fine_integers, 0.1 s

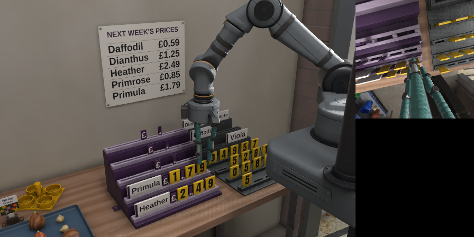R 432 161 116, 0 1 -100, 50 -86 -1, 30. Base. Camera -351 717 623, 80 -48 -36, -52 -86 -2
43186,16126,11626,-30256,-8164,-89,3033,0,0,0

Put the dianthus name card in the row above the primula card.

43970,15640,15926,-30282,-8176,-63,3036,-3,-9,-2
